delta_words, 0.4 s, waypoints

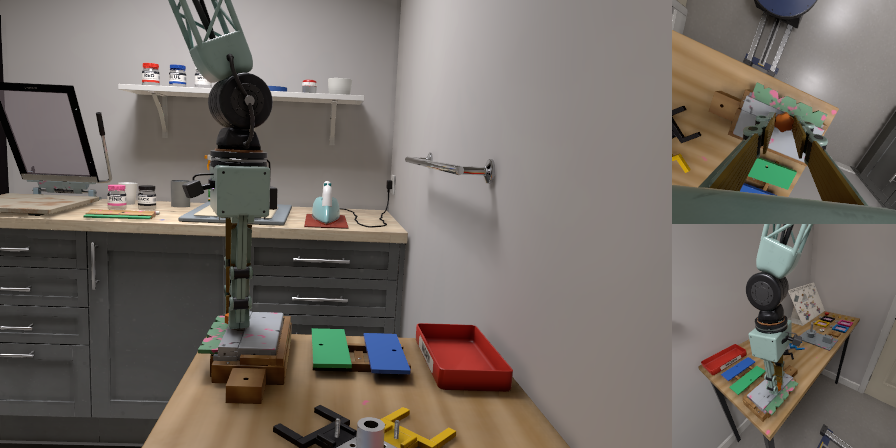R -153 284 865, 0 100 0, -31 0 95, 35. Base. Camera 368, 1 15 99, 100 -4 0

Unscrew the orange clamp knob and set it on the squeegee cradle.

R left 1 near 1 ccw 38 close 10 B500500500
